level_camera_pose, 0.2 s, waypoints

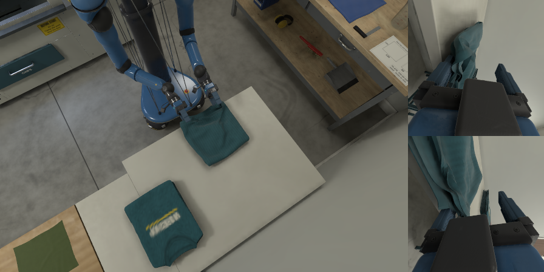R -93 1183 455, 51 17 -84, 9 -99 -14, 94. L 80 1182 560, 46 17 -87, 8 -99 -15, 94. Base. Camera 1243, 0 95 30, 100 0 0
R477796364551517416509401486094 L520796390546517413508401485094 B500500500

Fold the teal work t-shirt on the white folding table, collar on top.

R477796363551518416509402485094 L520796390545518413508402484094
